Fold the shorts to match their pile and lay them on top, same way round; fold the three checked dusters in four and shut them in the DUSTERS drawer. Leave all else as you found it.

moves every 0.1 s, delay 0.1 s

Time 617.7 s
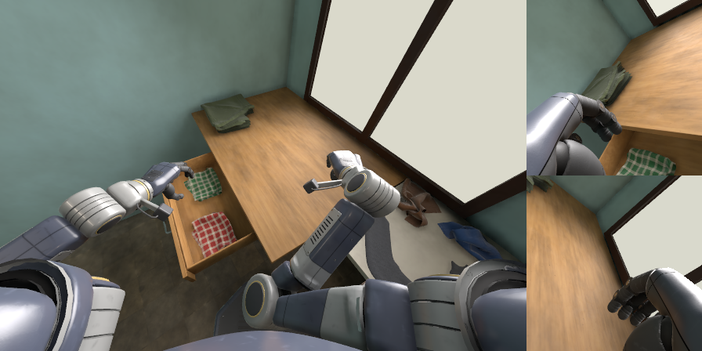C552 R557613332515594531501468595047t515516624i521578625m504578625r487578622l473580610e507620250 L442617323508594533477534409052t515487624i523420625m506420626r490460566l478461560e380580223 E500552

R498498495501498505500e484483507
R497498496501498504500e486483506
R497498496500498504500e488484505
R498497496501498504500e490485505
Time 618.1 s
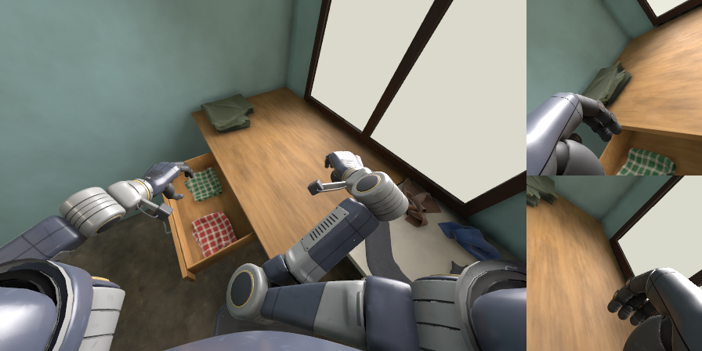C552 R555612331507594533500467595047t515516624i521578625m504578625r487578622l473580610e500612253 L442616323508594533477534409052t515487624i523420625m506420626r490460566l478461560e380580223 E500552

R498498496501499503500e492486504
R498499496500499503500e492489503
R498498497501499503500e494491503
R499498498501499502500e496493503
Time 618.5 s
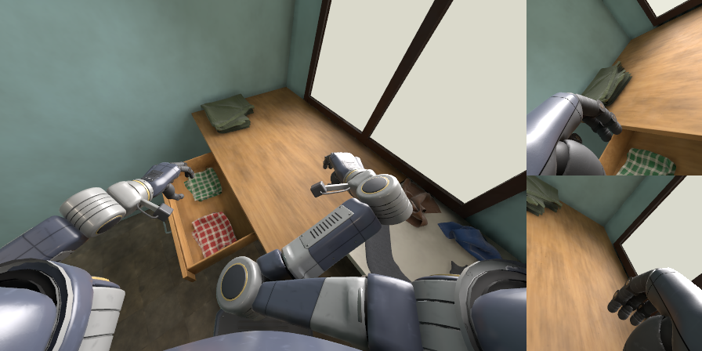C552 R553612329502594534500467594047t515516624i521578625m504578625r487578622l473580610e496606255 L442617323508594533477534409052t515487624i523420625m506420626r490460566l478461560e380580223 E500552

R499499498500499501500e497494502
Re497495501
R501500498500500501500
hold
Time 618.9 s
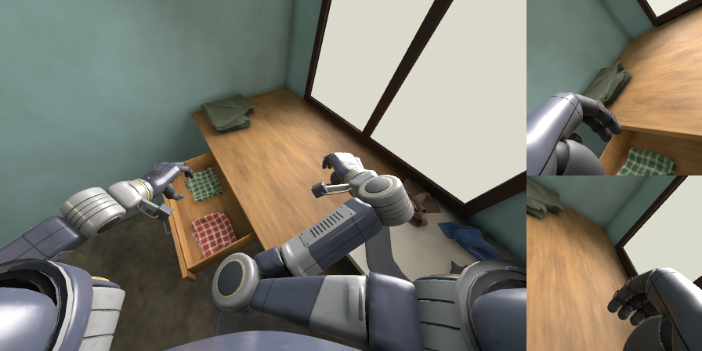C552 R553611329500594534499466594047t515516624i521578625m504578625r487578622l473580610e495603256 L442617323508594533477534409052t515487624i523420625m506420626r490460566l478461560e380580223 E500552

hold
hold
B497497496
B490493489
B483487480
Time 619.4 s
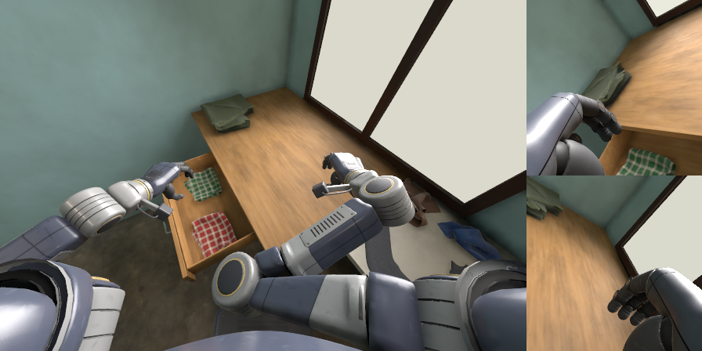C552 R553611329500594534499466594047t515516624i521578625m504578625r487578622l473580610e495603256 L442617323508594533477534409052t515487624i523420625m506420626r490460566l478461560e380580222 E500552

B475481471
B468476464
B463473458
B458470452
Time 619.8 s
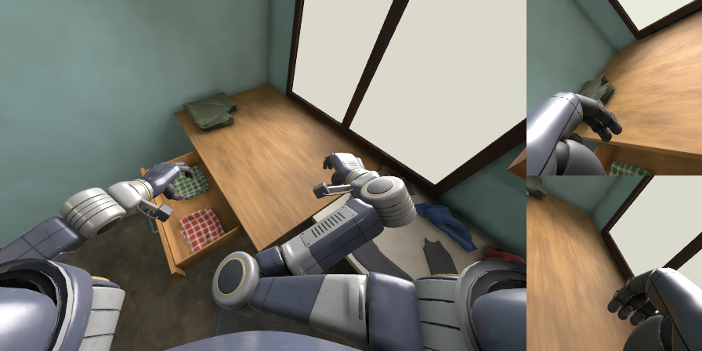C552 R553611328500594534499466594047t515516624i521578625m504578625r487578622l473580610e495603256 L443616322508594533476534409052t515487624i523420625m506420626r490460566l478461560e380580222 E500552

B453467446
B449464442
R501499498 B447462440
B446462438
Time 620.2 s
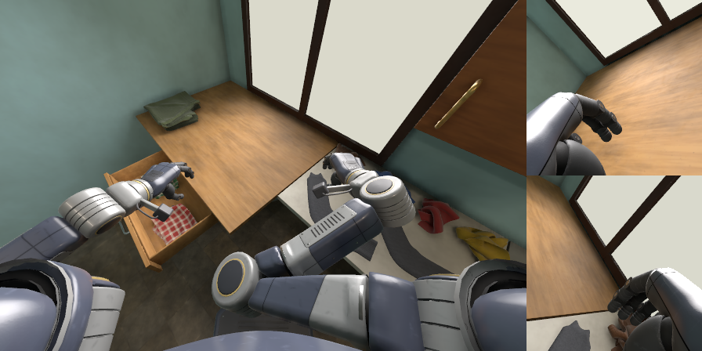C552 R553611328500594534499466594047t515516624i521578625m504578625r487578622l473580610e495603255 L442617322508594533477534409052t515487624i523420625m506420626r490460566l478461560e380580222 E500552

B445462437
B446462438
B448463441
B451465444
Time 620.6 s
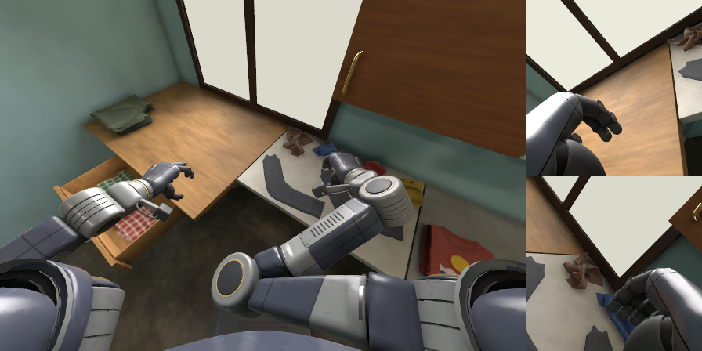C552 R552611329500594534499466594047t515516624i521578625m504578625r487578622l473580610e494603256 L442616323508594533477534409052t515487624i523420625m506420626r490460566l478461560e379580222 E500552

B454468448
B459471454
B465475460
B472479467
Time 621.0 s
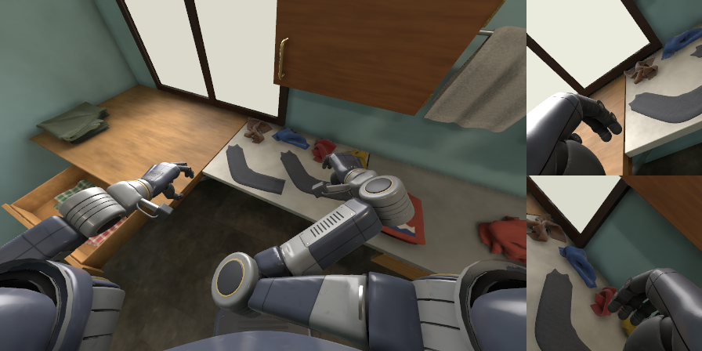C552 R552611329499594534499466594047t515516624i521578625m504578625r487578622l473580610e494603257 L442616323508594533477534409052t515487624i523420625m506420626r490460566l478461560e379580223 E500552

B479484475
B486489483
B493494491
B499496495
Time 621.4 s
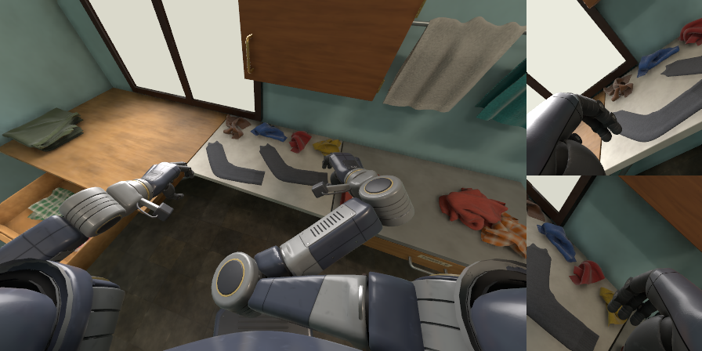C552 R552611329499594534499466594047t515516624i521578625m504578625r487578622l473580610e494603257 L442616323508594533477534409052t515487624i523420625m506420626r490460566l478461560e379580224 E500552

B502491492
B504482484
B505472475
B507464466
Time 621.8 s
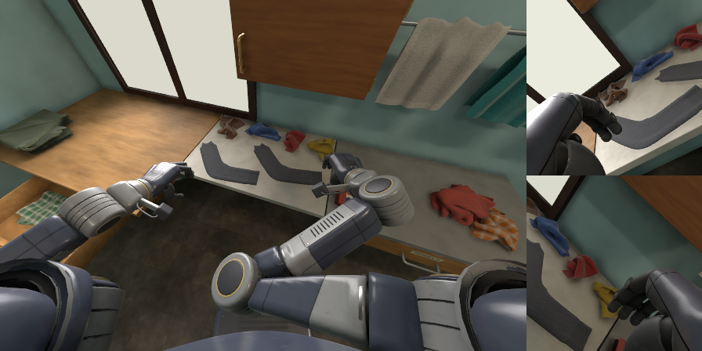C552 R553611329500594534499466594047t515516624i521578625m504578625r487578622l473580610e497603256 L443617323509594533477534409052t515487624i523420625m506420626r490460566l478461560e382580223 E500552

B508456459
B509450453
B509445448
B509440444
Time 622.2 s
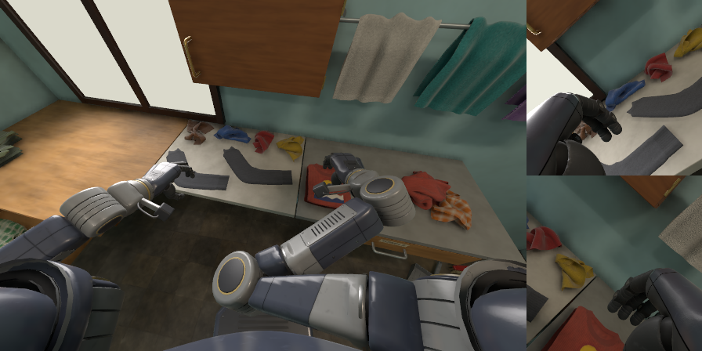C552 R553611329500594534499466594047t515516624i521578625m504578625r487578622l473580610e495603256 L443616323508594533476534409052t515487624i523420625m506420626r490460566l478461560e380580223 E500552

B510437441
B510435438
B510434437
B511434438
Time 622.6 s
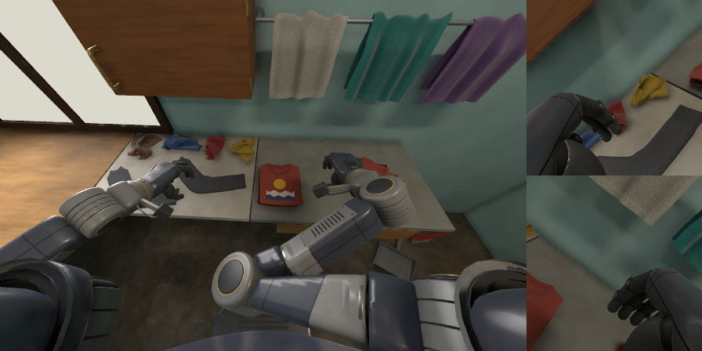C552 R553611329500594534499466594047t515516624i521578625m504578625r487578622l473580610e495603256 L443616322508594533476534409052t515487624i523420625m506420626r490460566l478461560e380580223 E500552

B511436440
B510439443
B509443447
B509448451
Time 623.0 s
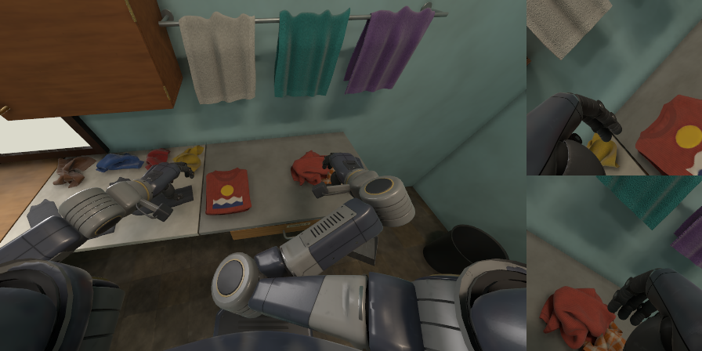C552 R552612329500594534499466594047t515516624i521578625m504578625r487578622l473580610e494603255 L442616322508594533476534409052t515487624i523420625m506420626r490460566l478461560e379580222 E500552

B508455457
B507462464
B505470472
B504479480
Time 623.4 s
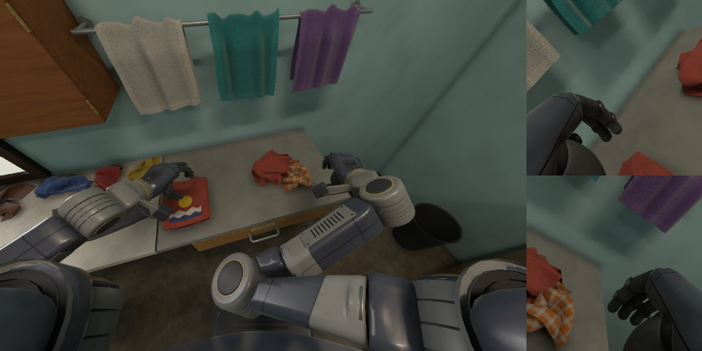C552 R552612329499594534499466594047t515516624i521578625m504578625r487578622l473580610e493603256 L442616322508594533476534409052t515487624i523420625m506420626r490460566l478461560e379580222 E500552

B503488488
hold
hold
hold
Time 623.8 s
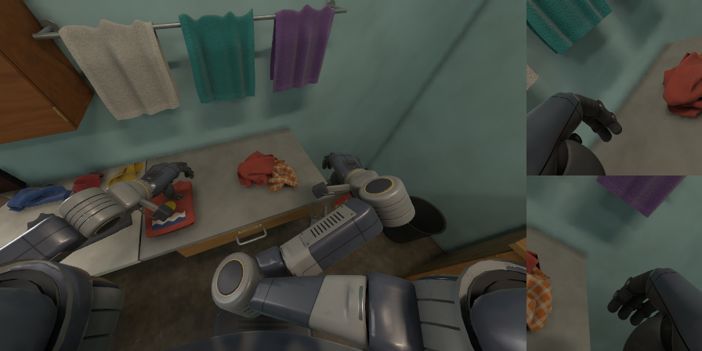C552 R552611329499594534499466594047t515516624i521578625m504578625r487578622l473580610e493603256 L442616322508594533477534409052t515487624i523420625m506420626r490460566l478461560e379580222 E500552

hold
hold
R503503503499497500500t500502500i500499500m500499500r500498500
R501506508499493499500t500504500r500497500l500498500
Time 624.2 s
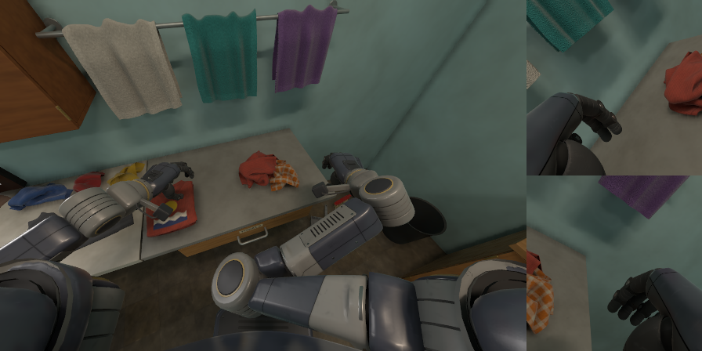C552 R553611329500594534499466594047t515516624i521578625m504578625r487578622l473580610e495603256 L442616323508594533477534409052t515487624i523420625m506420626r490460566l478461560e380580223 E500552

R500508513498489498500t501510500i500495500m500498500
R501511516497485498500t500502500i500499500m500499500
R502512517497484498500t501508499i500495500m500497500
R502512517497485498500t500496500i500501500m500499500
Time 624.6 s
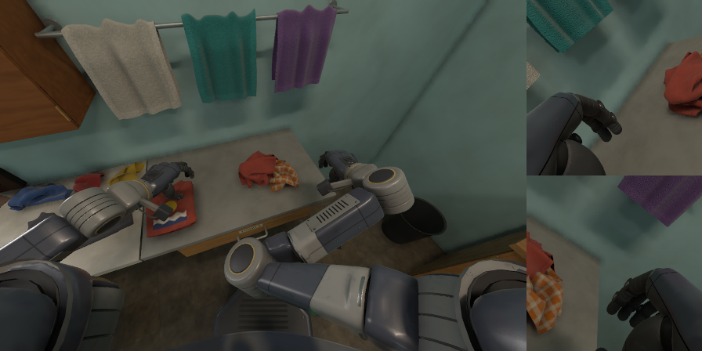C552 R552615335497595530483470594038t515523624i521575625m504576625r487576622l473578610e500606266 L442616323508594533477534409052t515487624i523420625m506420626r490460566l478461560e380580223 E500552

R501511517497485498500e517501525
R501511517497484498500t499494501i500502500e517499525
R501511517497484498500
R501512517497485498500
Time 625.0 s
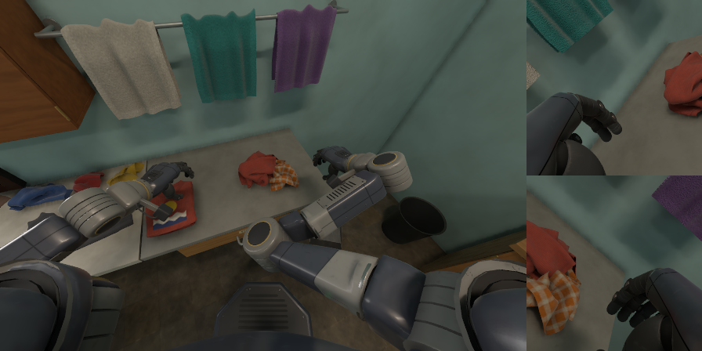C552 R552621342494597524460476588041t515520624i521575625m504575625r487576622l473578610e508607277 L442616323508594533477534409052t515487624i523420625m506420626r490460566l478461560e380580223 E500552

R501512517497485498500
R501512517497485498500
R501511517497485498500
R500511517498484498500
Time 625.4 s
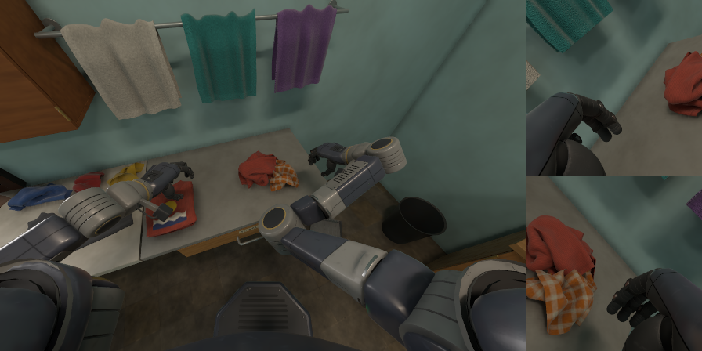C552 R552626350492598517439482577042t515518624i521575625m504575625r487576622l473578610e516607286 L442616323508594533477534409052t515487624i523420625m506420626r490460566l478461560e380580222 E500552

R500512518498484498500
R501512518497485498500e518493517
R501511517497485498500e518491517
R500511517497485498500
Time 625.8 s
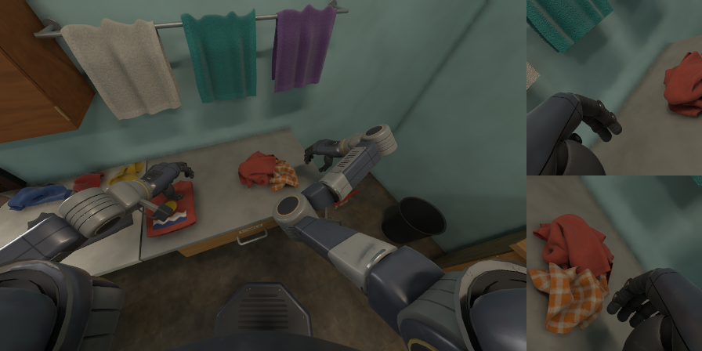C552 R552632358492599510421488561042t515518624i521575625m504575625r487576622l473578610e525605293 L442616322508594533477534409052t515487624i523420625m506420626r490460566l478461560e380580222 E500552

R500511517497485498500
R501511517498485498500
R501509513499488498500
R500506508499492499500
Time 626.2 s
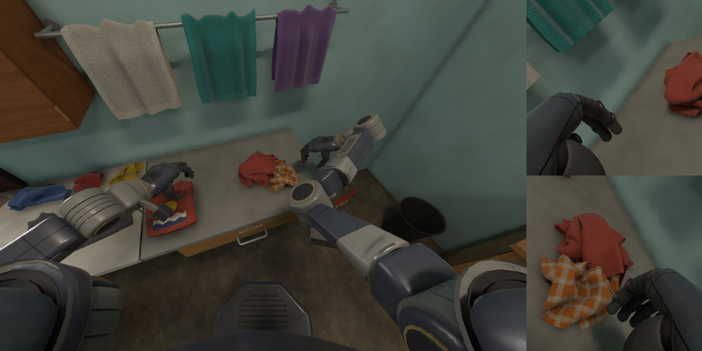C552 R551637366494600504409493540042t515518624i521575625m504575625r487576622l473578610e534602300 L442616322508594533477534409052t515487624i523420625m506420626r490460566l478461560e380580222 E500552

R500502504499496500500
R501500501
hold
hold
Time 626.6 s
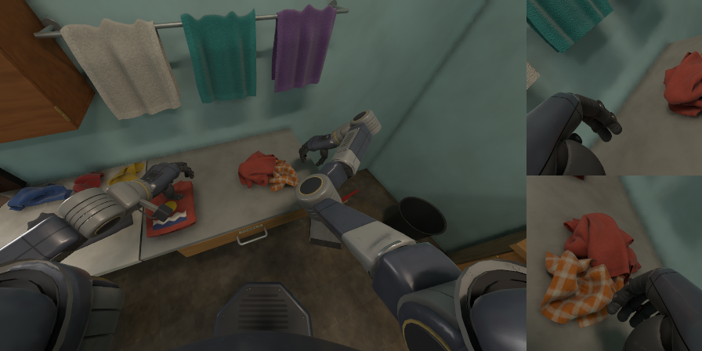C552 R551639369495600501406495533042t515518624i521575625m504575625r487576622l473578610e538600302 L442616322508594533477534409052t515487624i523420625m506420626r490460566l478461560e380580222 E500552

R500502500500503500500t500502500r500497500l500496500
R499505502500507500500t501510499i500496500m500498500
R497508504500511499500t500504500i500498500m500497500r500497500l500499500
R497510506500514499500t500507499i500497500m500498500l500499500
